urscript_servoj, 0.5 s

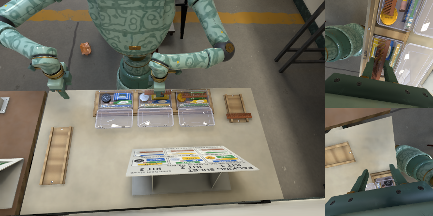R joints 58 61 -58 121 115 -120 5, 395 -291 131, 0 0 -100, -100 0 0, 60. L joints 63 32 -76 116 104 -120 29, 380 107 73, 0 0 -100, 100 -2 0, 27. Torso joints 354. Base. Camera 871 47 883, -44 8 -89, 6 100 6
servoj([1.0161, 1.0725, -1.0050, 2.1157, 2.0109, -2.0999, 0.0817]) # right
rq_move(117) # right
servoj([1.1039, 0.5601, -1.3314, 2.0225, 1.8123, -2.0996, 0.5015]) # left
rq_move(192) # left
set_torso([0.354])
set_base([0.000, 0.000, 0.0000])

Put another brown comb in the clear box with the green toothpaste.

servoj([1.0152, 1.0729, -1.0042, 2.1156, 2.0106, -2.0988, 0.0805]) # right
servoj([1.1036, 0.5452, -1.3359, 2.0169, 1.8067, -2.0960, 0.5084]) # left
rq_move(216) # left
set_base([0.000, 0.000, 0.0003])
